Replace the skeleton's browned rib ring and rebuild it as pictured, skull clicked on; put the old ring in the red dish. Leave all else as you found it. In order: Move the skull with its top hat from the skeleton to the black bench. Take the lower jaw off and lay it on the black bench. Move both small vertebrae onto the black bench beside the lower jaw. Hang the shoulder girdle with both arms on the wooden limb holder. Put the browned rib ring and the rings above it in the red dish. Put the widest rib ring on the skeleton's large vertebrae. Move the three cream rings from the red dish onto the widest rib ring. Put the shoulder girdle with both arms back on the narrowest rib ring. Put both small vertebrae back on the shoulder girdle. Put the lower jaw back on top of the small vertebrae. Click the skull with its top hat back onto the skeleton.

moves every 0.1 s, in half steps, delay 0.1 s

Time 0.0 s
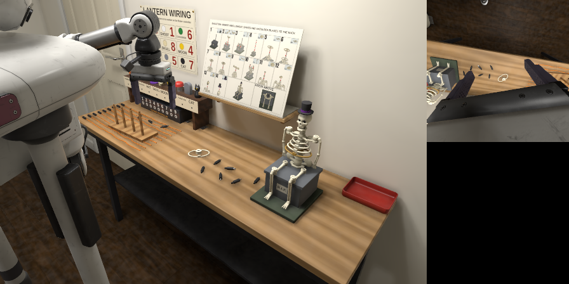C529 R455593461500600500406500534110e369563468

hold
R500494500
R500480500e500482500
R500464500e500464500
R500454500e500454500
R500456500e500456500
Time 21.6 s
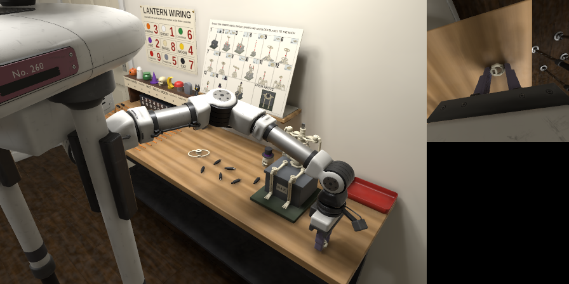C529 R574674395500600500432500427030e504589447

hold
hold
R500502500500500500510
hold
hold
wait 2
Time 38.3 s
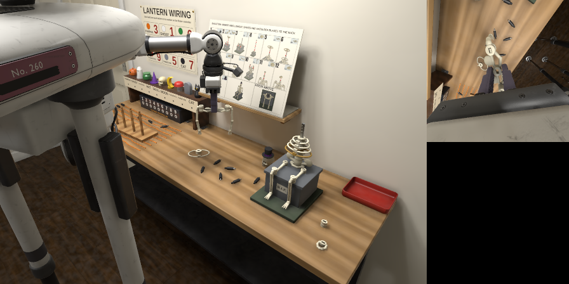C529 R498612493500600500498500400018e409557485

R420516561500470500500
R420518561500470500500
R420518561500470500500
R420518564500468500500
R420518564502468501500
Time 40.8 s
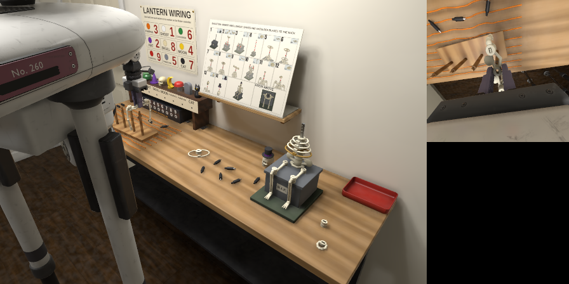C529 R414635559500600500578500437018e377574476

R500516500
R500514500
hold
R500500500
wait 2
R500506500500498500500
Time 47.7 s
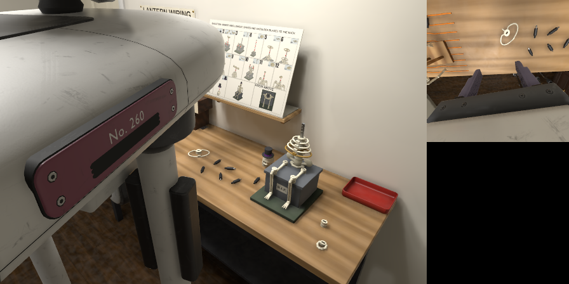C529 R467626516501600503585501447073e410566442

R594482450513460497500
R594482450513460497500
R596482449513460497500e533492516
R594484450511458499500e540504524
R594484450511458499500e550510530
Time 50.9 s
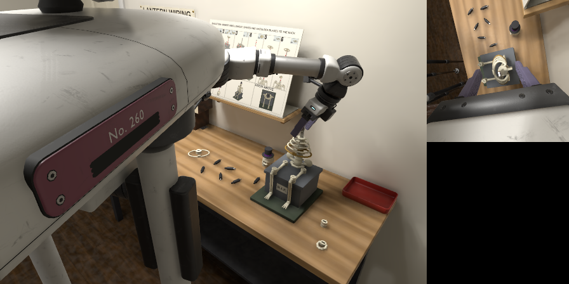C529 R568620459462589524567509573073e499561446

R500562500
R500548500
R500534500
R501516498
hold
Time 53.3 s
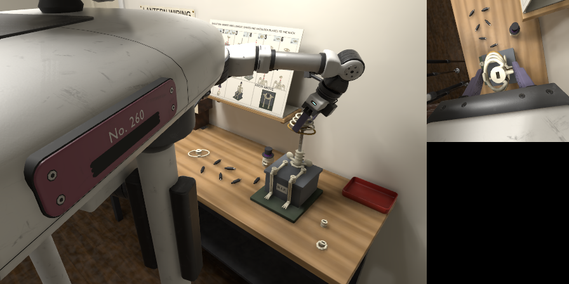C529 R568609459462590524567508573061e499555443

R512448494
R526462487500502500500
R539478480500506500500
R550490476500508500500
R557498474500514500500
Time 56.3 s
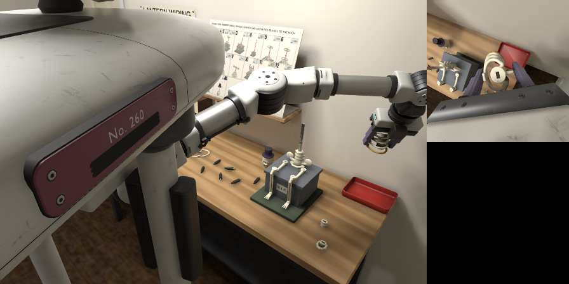C529 R621619441499589545598509484061e532567419

R509526505498514499500
R508524506498514499500
R505516504
hold
hold
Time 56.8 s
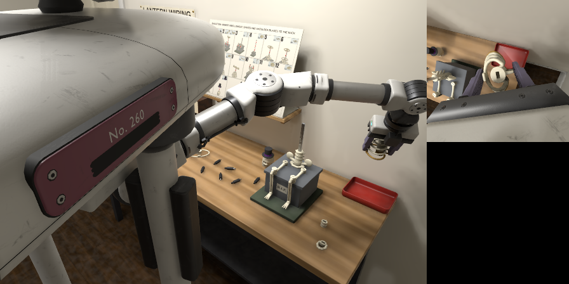C529 R623625442504590544596508474061e530569422

hold
R503510503500506500500
R506522505500512500500
R507528508500516500500
R507526508501516498500
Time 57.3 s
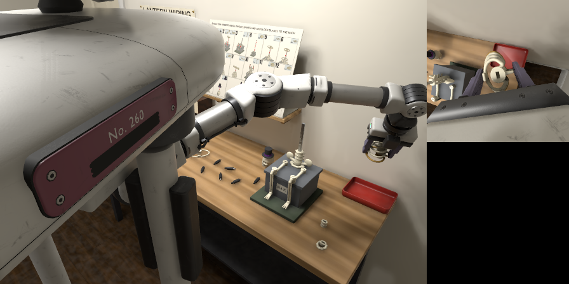C529 R624628442506590544595509469061e530570423

R505526507501516498500
R506528505500516500500
R509528505500514500500
R508528506500514500500
R508526506500516500500
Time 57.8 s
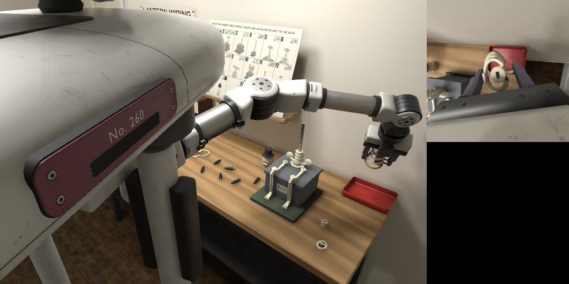C529 R626636444513590542589509454061e528574426

R508528506500516500500
R506530505500514500500
R506530505501514498500
R508530506501514498500
R509534508500514500500
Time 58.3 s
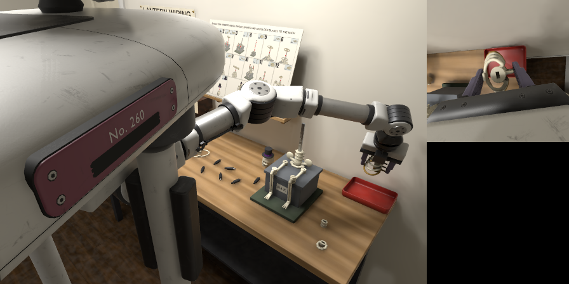C529 R628643446519589541582509444061e527577428

R509538508500514500500
R509538508500514500500
R508542509500512500500
R510544510500508500500
R508548509500506500500
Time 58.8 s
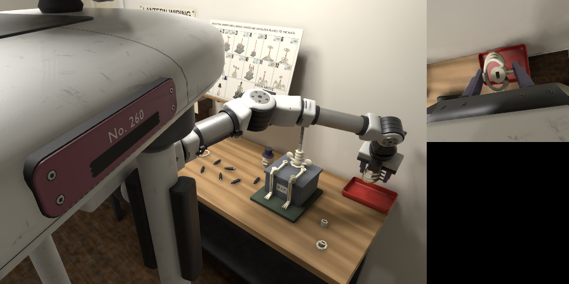C529 R630653448523590538575509434061e527583429

R507548508
R505540504
R504526501
R502512501
hold
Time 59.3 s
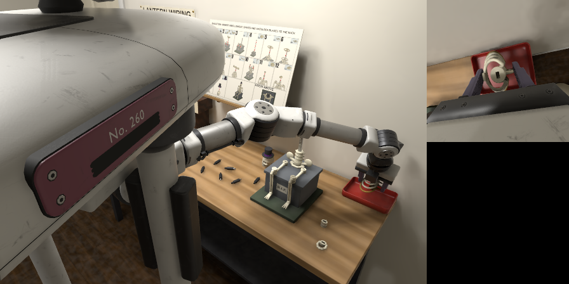C529 R632663449523590538574509433061e529590427

hold
hold
R500500500
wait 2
R500508497500502500500
R501516496
R503530497
R501538498
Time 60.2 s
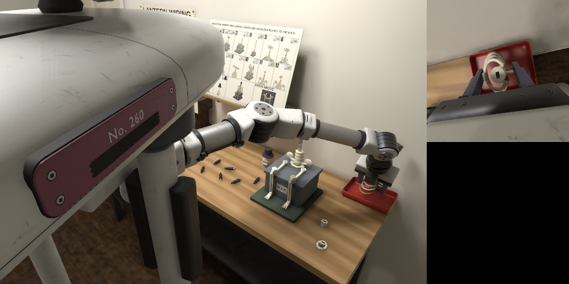C529 R632665449524590538573509432061e529591427

R501536498
R500524500
R500512500
hold
hold
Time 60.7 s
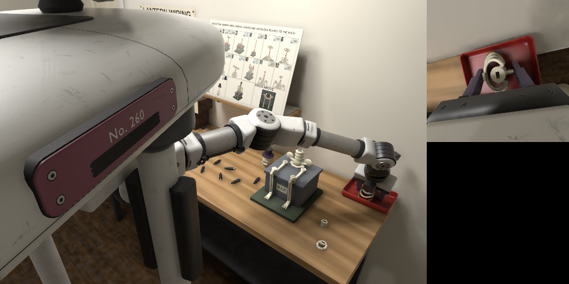C529 R632672448524590538573509432061e530595425

R500502500
R500504500
hold
hold
R500502500
R500500500500500500510
R500500500500500500508
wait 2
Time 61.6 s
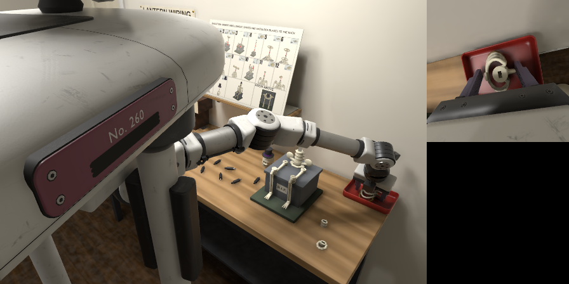C529 R632672449524590537573508432071e530595425

hold
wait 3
R500486500
R500470500
R500444500
R498426499500500500465
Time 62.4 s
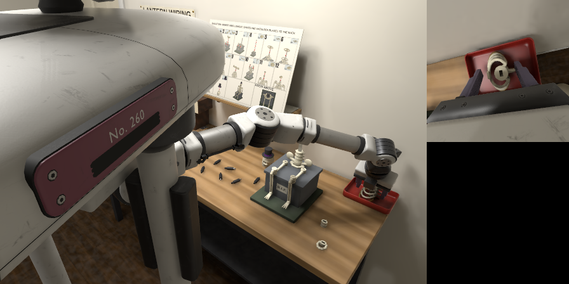C529 R632666448524590537573509432069e529592426

R490420490
R481426479
R466428462
R453428449499498502500
R444426442499496502500
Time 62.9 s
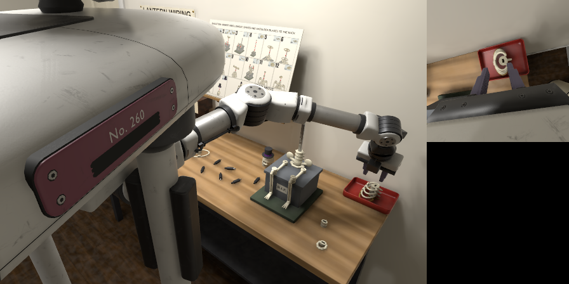C529 R627648443524589538573508432034e525581431

R440428444499492502500
R428432452497490500500
R417440463496490502500
R405456484496488502500
R395474505495486503500
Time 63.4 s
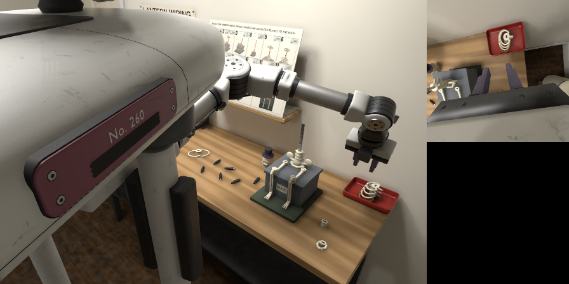C529 R608631431521590538578508438034e512564439

R392494526495484503500e414496549
R395506538496484502500e410514551
R395516547496484502500
R399516549496484502500
R399516549496484502500
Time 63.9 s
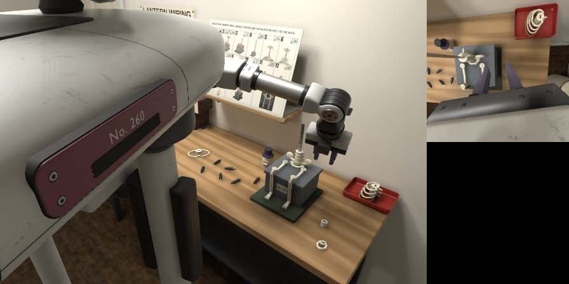C529 R580630439515592537586506449034e490562450

R399518549496484502500
R399518549496484502500
R399518549496484499500
R399516549496484499500
R400516547496484502500
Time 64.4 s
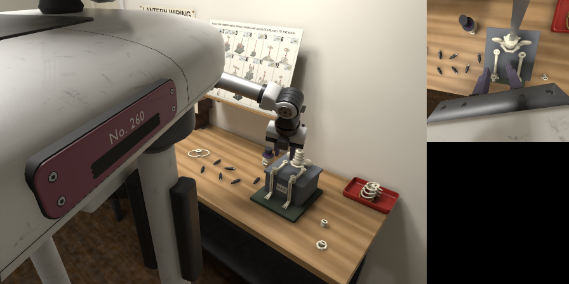C529 R553635452511593536592504461034e464561455

R400516547496484502500
R400516547497486500500
R399516549497486500500
R400516547497484500500
R400518547496484499500
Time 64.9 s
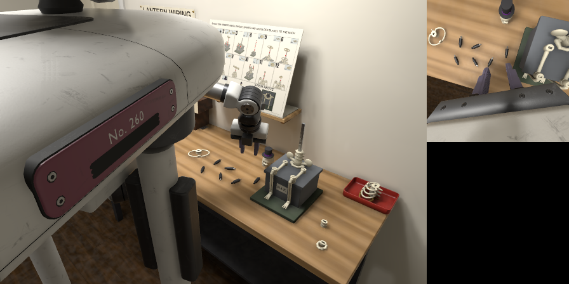C529 R526639465506594534597504474034e437562453

R400518547496484499500
R399516549497484500500
R399516549497486500500
R400516547497486500500
R400516547496484499500
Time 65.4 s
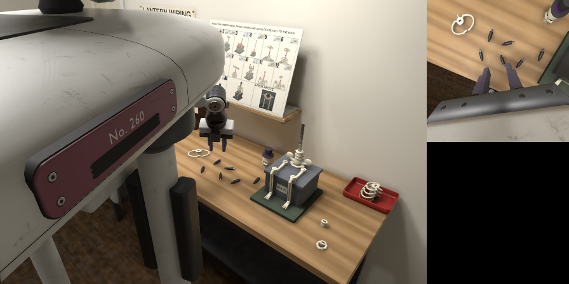C529 R500643478502595531599502488034e414564444

R400516547496484499500
R400516550497484500500
R405520554497484500500
R417528561497486497500
R442542574497488497500
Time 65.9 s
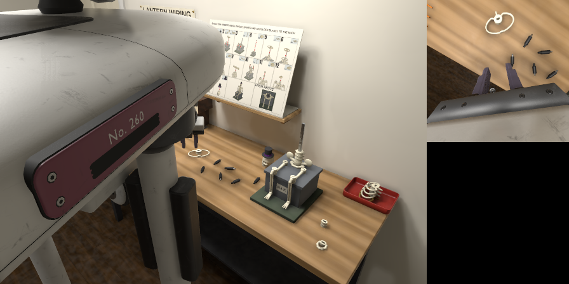C529 R474648492498596528600501502034e399568434

R473552584498490499500
R512556584500490500500
R541556580500492500500
R556554571
R556548561500498500500
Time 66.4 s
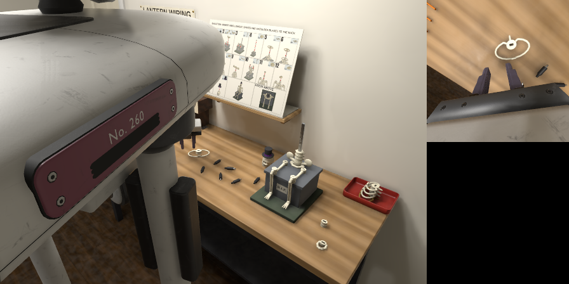C529 R474662513497597525599500511034e405579441

R544534544
R530520527
R514508514
R506502505
hold
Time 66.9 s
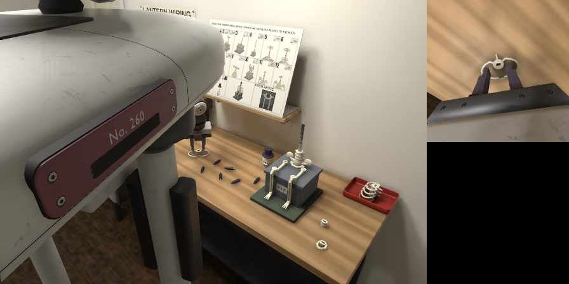C529 R482669521497597525599500511034e417586450

hold
hold
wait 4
R500510500
R501522498
R501528498
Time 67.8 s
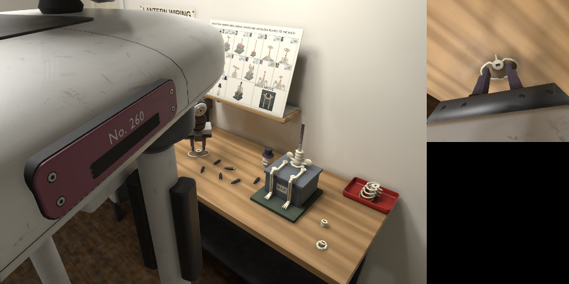C529 R482671521497597525599500511034e417587450

R502524501
R502514501
hold
hold
R500500500500500500483
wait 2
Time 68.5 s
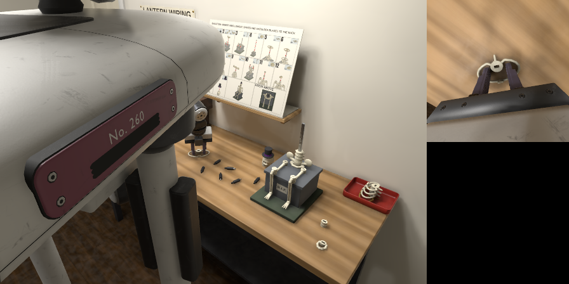C529 R482674521497597526599500511034e418589450

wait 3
R500500500500500500491
hold
hold
R500488500
R500472500
R498446499
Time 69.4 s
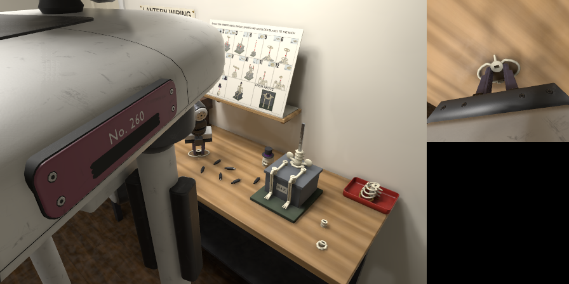C529 R482674521497597525599500511024e418588450

R500424500
R501410498500502500500
R507408495500506500500
R524418483500508500500
R542430470500512500500
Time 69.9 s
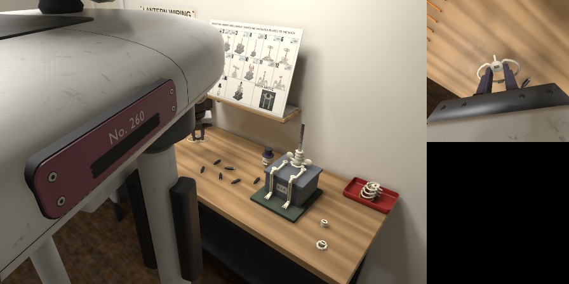C529 R483654521498597526600500509024e416578448

R562444458499518502500
R573450448499522502500
R581452442500524500500
R583450441500524500500
R583450441498524499500
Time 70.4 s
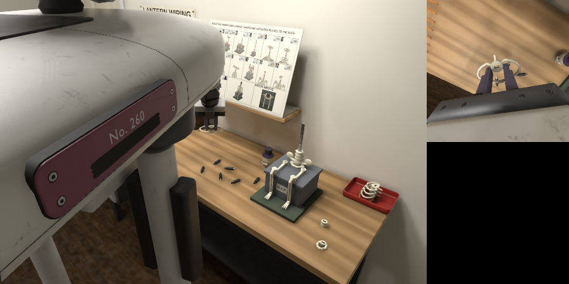C529 R499639509502597526600500493024e420569448

R583452441498526499500
R582452440500526500500
R583452439500526500500
R585450440500526500500
R583450441500526500500
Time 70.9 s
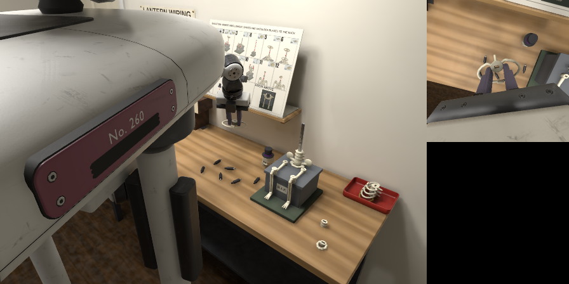C529 R521625493508597525595500470024e430562451

R582452440498526499500
R582450440498526499500e556500514
R582450440500524500500e563512518
R583452441500524500500e567504513
R585452440500524500500
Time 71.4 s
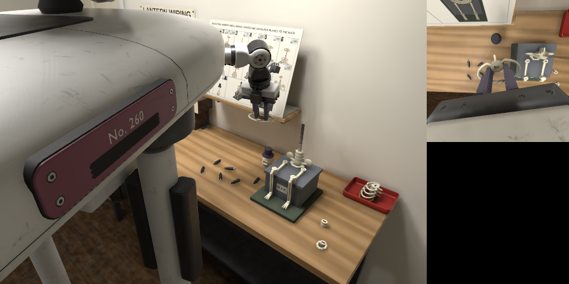C529 R543612477513597522586500448024e444560454

R582450440500522500500
R577452444500518500500e571496501
R569460450500514500500e572512504
R556472460e558510501
R540486470500504500500e539500496
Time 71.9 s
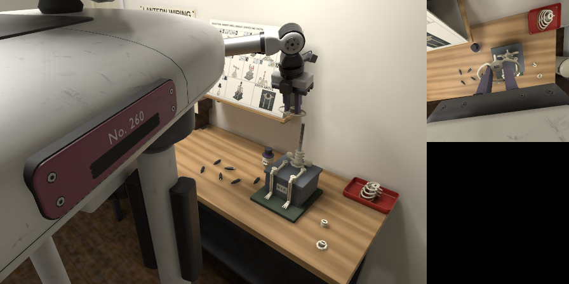C529 R565599461517597519574500433024e467558454

R523512485
R509536495
R502542501
R500532500
R498518499
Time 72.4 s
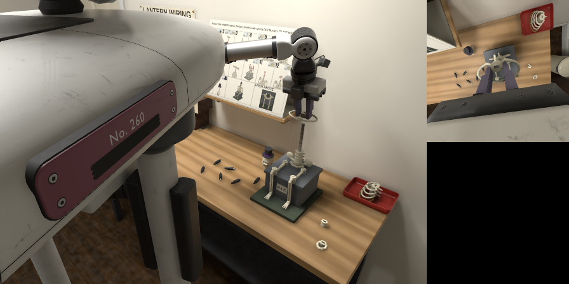C529 R569604458517597519574500432024e469560455

hold
hold
hold
hold
R500504500
R500510500
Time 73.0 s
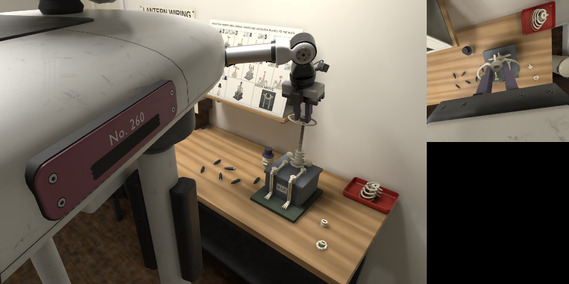C529 R569606458517597519574500432024e469562455

R500512500
R500512500
R500512500
R500512500
hold
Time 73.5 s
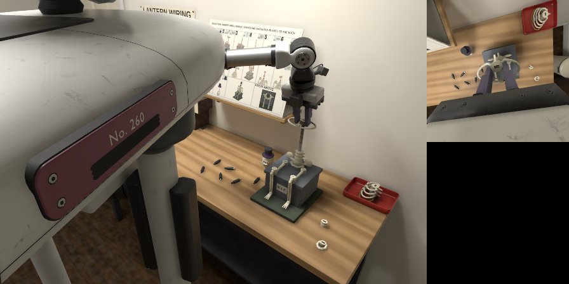C529 R569609458517597519574500432024e469563455

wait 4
R499500502
hold
hold
R499510502
R499524502500500500500
R499542502
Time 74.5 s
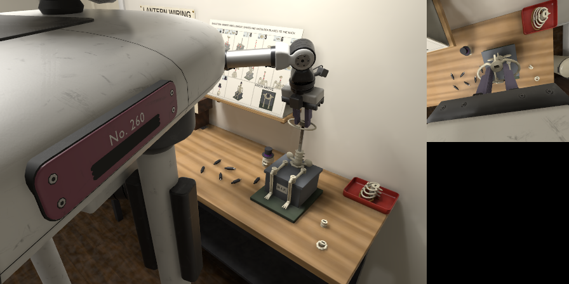C529 R569610458517597519574500432024e469563456

R499554502
R499560502
R499562502
R499560502
R500558500
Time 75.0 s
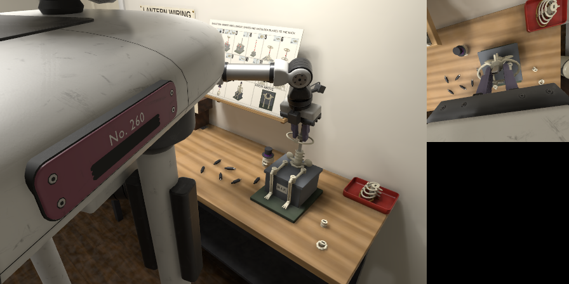C529 R569624458518597519573500432024e468570457

R500546500
R500532500
R500516500
hold
hold
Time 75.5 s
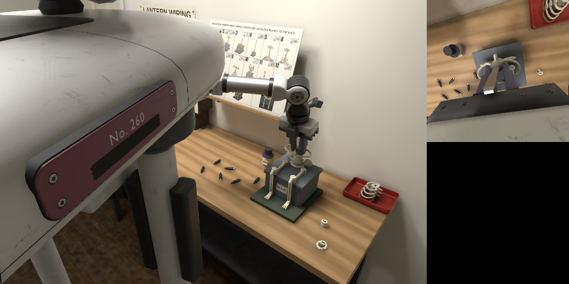C529 R569634457517597519573500432024e468574458

R500500500500500500510
R500500500500500500508
hold
hold
hold
R500500500
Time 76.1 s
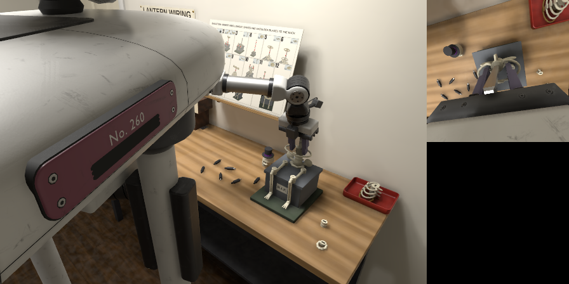C529 R569634457517597519573500432032e468574458

hold
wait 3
R500486500
R500468500
R500444500
R500424500
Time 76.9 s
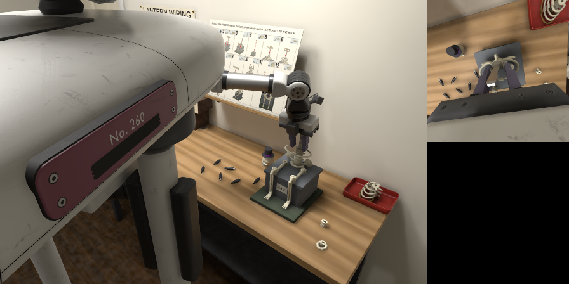C529 R569630458517597519573500432032e468573458

R500412500
R500408500500500500538
R500406500
R501408498
R508420496
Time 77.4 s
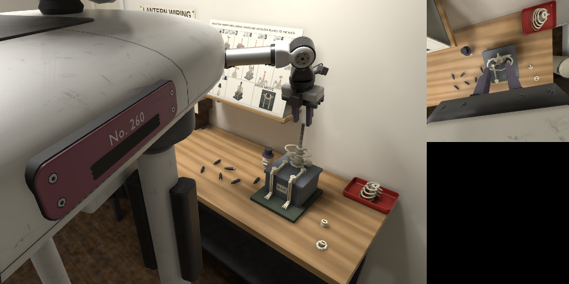C529 R569606458518597519574500432032e468562455

R518440491
R537482483503500500500
R553520476504500498500e549510496
R571548470507502498500
R579560466507502498500
